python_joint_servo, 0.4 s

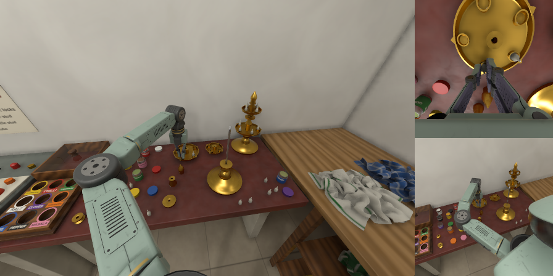R joints -28 95 88 75 85 93 -26, 828 -106 50, 0 0 -100, -37 -93 0, 11. Torso joints 600. Base. Camera 238 -32 566, 76 -29 -58, -36 -93 0
arm.servo_j([-0.487, 1.665, 1.538, 1.314, 1.488, 1.624, -0.454])
arm.gripper.move(0.011)
torso.move(0.600)
base.move(0.000, 0.000, 0.000)

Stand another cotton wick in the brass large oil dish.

arm.servo_j([-0.488, 1.654, 1.546, 1.317, 1.496, 1.612, -0.454])
arm.gripper.move(0.026)
